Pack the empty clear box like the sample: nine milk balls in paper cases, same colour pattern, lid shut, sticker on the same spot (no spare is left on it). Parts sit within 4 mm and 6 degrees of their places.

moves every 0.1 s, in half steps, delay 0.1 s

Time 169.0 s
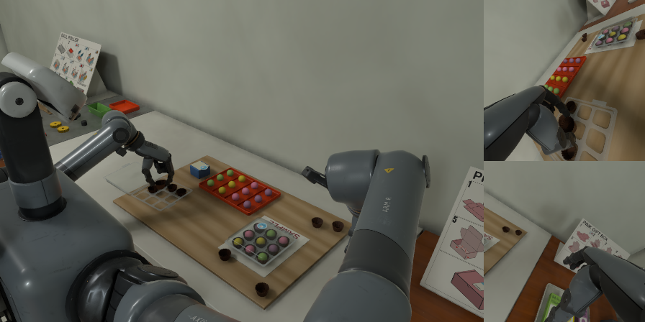C529 R559626398500600500580500559096t517487622i529606623m506607625r482607621e512581298 L436669523500600500405500470017t517478623i525433625m506456572r487459563e351659466

L500500500
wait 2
L503516500e504510493
L503530500
L501528499
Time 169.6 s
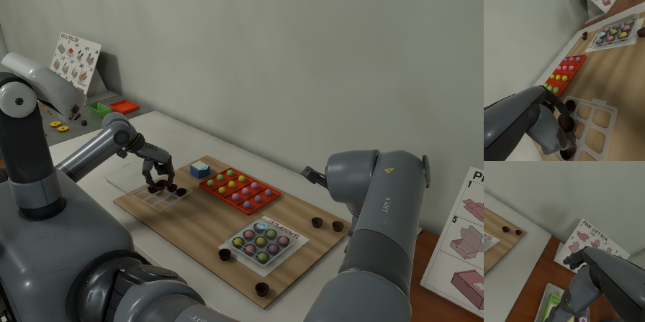C529 R559626398500600500580500559096t517487622i529606623m506607625r482607621e512581298 L437674524500600500405500470017t517478623i525433625m506456572r487459563e351661465

L500518500
L500508500
hold
hold
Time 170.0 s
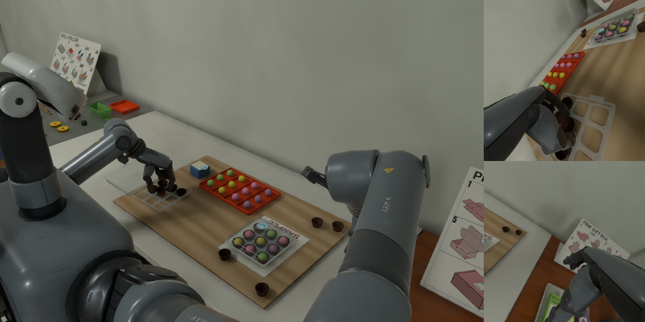C529 R559626398500600500580500559096t517487622i529606623m506607625r482607621e512581298 L437675524500600500405500470017t517478623i525433625m506456572r487459563e351661464

hold
Lt500498500
Lt500499500i500501500
Lt500501500i500499500
Lt500501500i500498500
Lt500502500i500498500
